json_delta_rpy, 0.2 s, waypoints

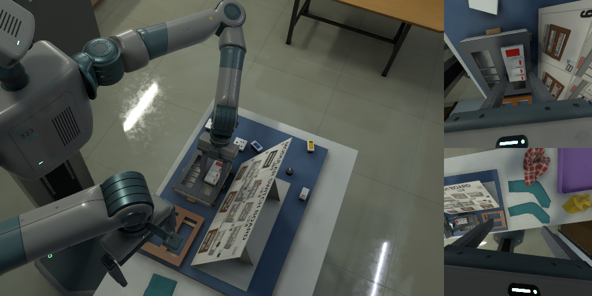R 595 -78 1279, 0 0 -100, 0 -100 0, 128. L 422 324 871, 9 -33 -94, 96 27 -1, 60. Base. Camera 892 -219 2133, -35 44 -83, 76 65 3

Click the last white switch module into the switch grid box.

{"right": {"position": {"x": -0.2, "y": -0.3, "z": 0.3}, "rotation": {"roll": 0.1, "pitch": -0.1, "yaw": 0.0}}, "left": {"position": {"x": 0.1, "y": 11.3, "z": 36.5}, "rotation": {"roll": -0.1, "pitch": -0.4, "yaw": -0.6}}, "base": {"forward": -0.7, "left": -0.4, "turn_left": 0.0}}
